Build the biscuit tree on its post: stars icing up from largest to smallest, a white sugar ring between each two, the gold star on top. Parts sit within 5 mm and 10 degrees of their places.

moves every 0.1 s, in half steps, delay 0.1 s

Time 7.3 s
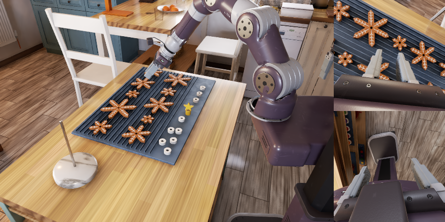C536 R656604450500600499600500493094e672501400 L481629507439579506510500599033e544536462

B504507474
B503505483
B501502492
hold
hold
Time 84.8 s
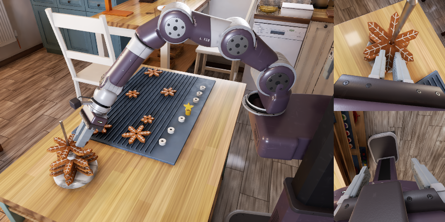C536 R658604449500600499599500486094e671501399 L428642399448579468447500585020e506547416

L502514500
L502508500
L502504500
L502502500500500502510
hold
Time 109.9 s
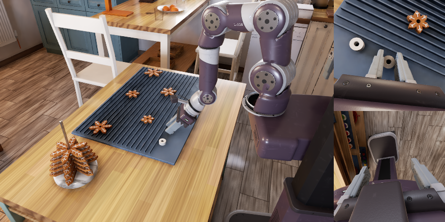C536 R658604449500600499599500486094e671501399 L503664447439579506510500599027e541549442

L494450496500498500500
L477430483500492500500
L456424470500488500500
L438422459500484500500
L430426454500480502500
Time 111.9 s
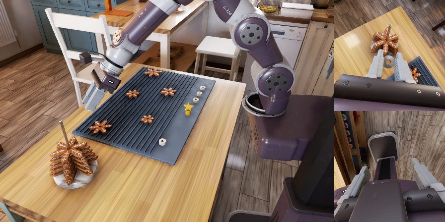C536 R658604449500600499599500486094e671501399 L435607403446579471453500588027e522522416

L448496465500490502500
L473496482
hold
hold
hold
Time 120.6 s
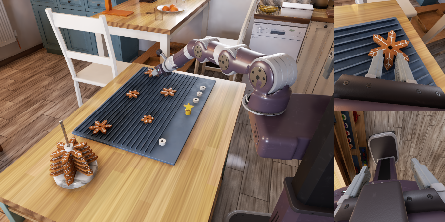C536 R658604449500600499599500486094e671500399 L484663569452562562579500562028e541590482

hold
hold
L502496496502500500496
hold
L502496498500500500500
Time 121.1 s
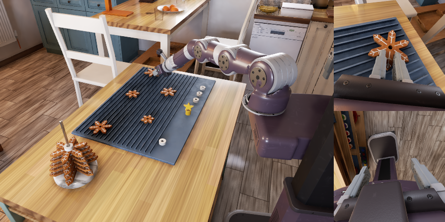C536 R658604449500600499599500486094e671500399 L484663569452562562579500562018e540590482

hold
hold
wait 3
L500496496
hold
L500496496
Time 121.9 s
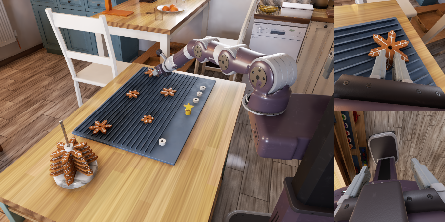C536 R658604449500600499599500486094e671500399 L484663569452562562579500562018e540590482

hold
hold
L500470494
L497446486500496500500
L484436457500488500500
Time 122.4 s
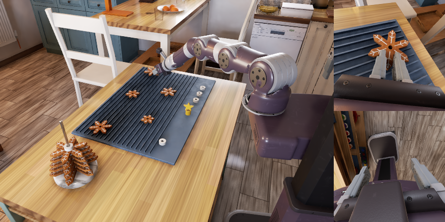C536 R658604450500600499599500486094e671500399 L484658569451562562578500562018e540583482

L474440424500480500500
L465446402500476500500
L462454392500472500500
L458460390498470500500
L458462390498470500500
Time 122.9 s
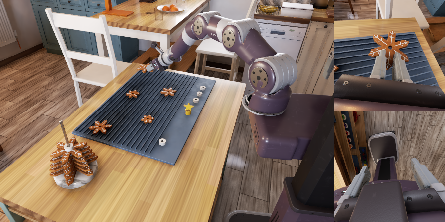C536 R658604449500600499599500486094e671500399 L475645546439561551564499577018e537561475

L458462390498470500500
L460460390498468500500
L460460390498468500500
Re500502500 L460460390500470500500e484446465
L458460388500470500500
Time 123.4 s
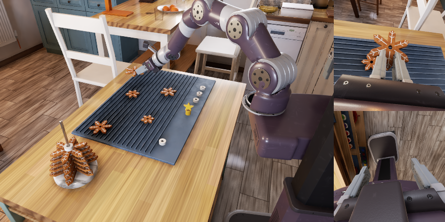C536 R658604449500600499599500486094e671501399 L464635519429562533542499591018e534546465

L458460388498468500500
L460460390498468500500
L462460390498470502500
L462460390498470502500
L462460390500470500500
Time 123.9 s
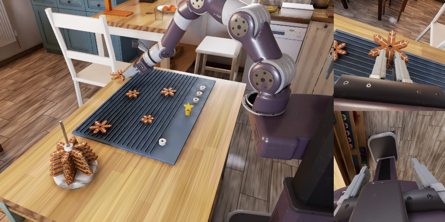C536 R658604449500600499599500486094e671501399 L453625491422561514517500599018e531536454

L462460390500470500500
L462460390498470500500
L464460390498468500500
L464460390500468500500
L464460390500470500500
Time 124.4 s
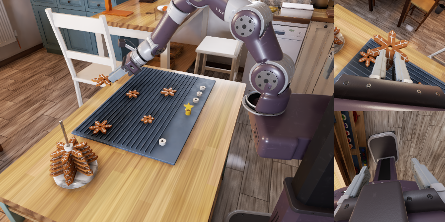C536 R658604449500600499599500486094e671501399 L443615464422562493491500600018e528528443

L464462390498470500500
L464466388498470500500
L464470388500470500500
L464478388500472500500
L464484388498472500500
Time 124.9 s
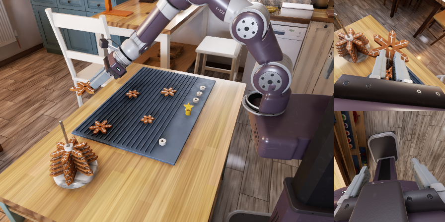C536 R658604449500600499599500486094e671501399 L433608436426562474466500594018e524525432

L462488388498472502500
L466492392500474500500
L473494410500480500500
L480496433500484502500
L490498463
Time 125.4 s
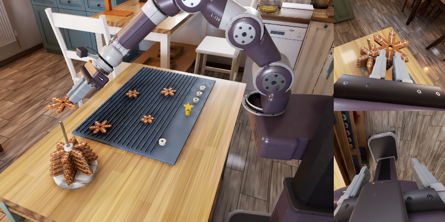C536 R658604449500600499599500486094e671501399 L424606411433562459448500585018e518529424

L499498488
hold
hold
hold
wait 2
L502498502
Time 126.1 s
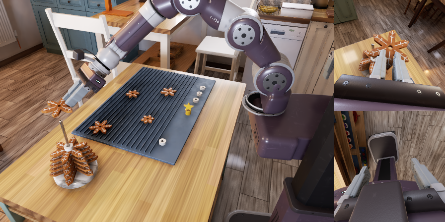C536 R658604449500600499599500486094e671501399 L423606409433561458447500585018e517529423

hold
hold
hold
L507500488
L509500474
L512502467
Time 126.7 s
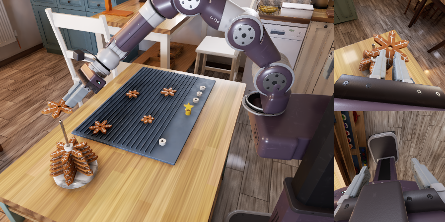C536 R658604449500600499599500486094e671501399 L424607407433561459447500585018e517529422

L512502465
L512504465
L512504469
L509504476
L507508484
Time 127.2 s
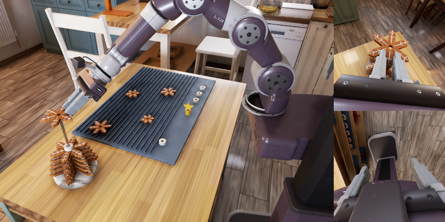C536 R658604449500600499599500486094e671501399 L426608399433562459447499585018e518528418

L504510492498500500500
L504516498
L502524500
L502534500
L502548500
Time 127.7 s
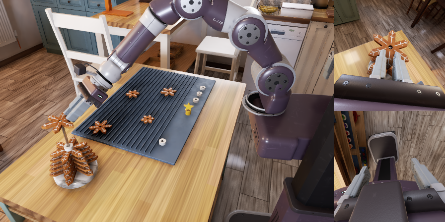C536 R658604449500600499599500486094e671501399 L427614398433561458447500585018e516531418

L502564500
L502572500
L502572498
L502556498
L502538498
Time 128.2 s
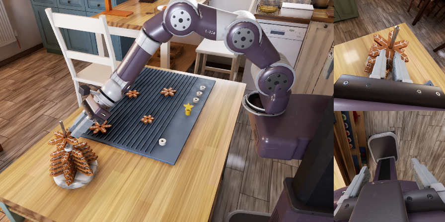C536 R658604449500600499599500486094e671501399 L427631398433561458447500585018e510543418

L502522500
L502514498
L502508500
L502504498500500500510
hold
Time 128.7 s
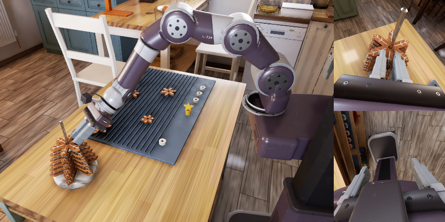C536 R658604449500600499599500486094e671501399 L427636398433562458447500585023e509546418

hold
hold
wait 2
L517480511
L539466524
L564460542
